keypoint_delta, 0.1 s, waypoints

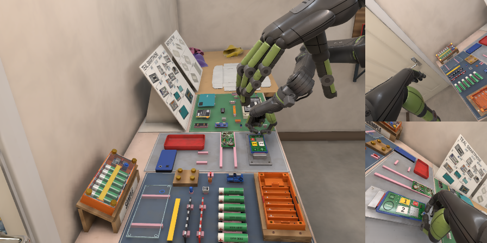R 227 497 929, -7 100 2, -92 -7 40, 0, tips 18 35 106, 19 55 108, 7 43 69, -10 41 61, -22 40 55. L 139 154 412, 0 100 0, 99 0 -12, 96, tips 15 12 123, 21 -106 124, 4 -106 125, -13 -107 122, -28 -104 102. Base. Camera 1368, -3 42 91, 100 7 0

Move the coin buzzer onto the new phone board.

R500504501505500496496500499t500503499i500497499m500500500r500500500l500500500 L501500500499500500499499500 B499500500
